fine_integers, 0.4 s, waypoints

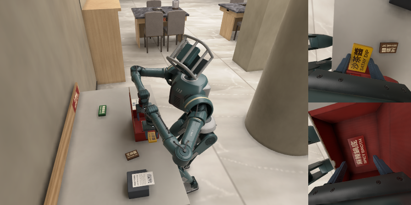R 341 -13 870, 0 0 -100, 100 -1 0, 78. L 330 203 905, 1 0 -100, 100 -2 1, 51. Base. Camera 479 1028 1810, -16 -78 -61, -98 20 -1
34092,-1307,87031,-22278,-22145,81,7786,33007,20324,90458,22366,21925,59,5110,0,0,0

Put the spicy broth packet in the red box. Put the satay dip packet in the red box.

33535,-11793,89798,-22414,-21897,114,7786,33535,7820,90185,22486,21863,-46,4700,1,-1,0
